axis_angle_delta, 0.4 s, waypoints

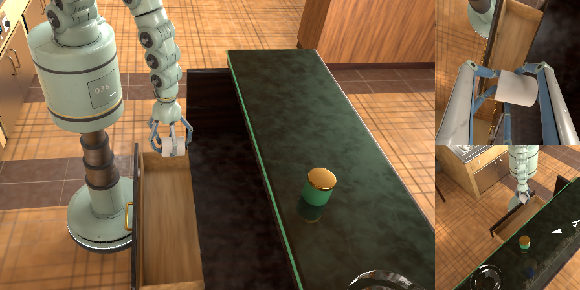R 463 -17 1011, -1 1 -100, 99 15 -1, 71, tips 0 -32 189, 33 -11 191, 32 44 190, -23 32 191, -28 -9 190. Camera 1088 -675 1885, -39 61 -69, 80 60 7

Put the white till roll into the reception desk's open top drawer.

position: -0.2 -0.6 -14.7; rotation: -0.40 -0.38 -0.84 0.7; gripper: 5.7; thumb: 0.0 2.9 -1.0; index: -5.9 2.8 -3.5; middle: -3.8 -5.1 -2.1; ring: 4.5 -4.9 -3.2; little: 4.6 2.2 -2.4
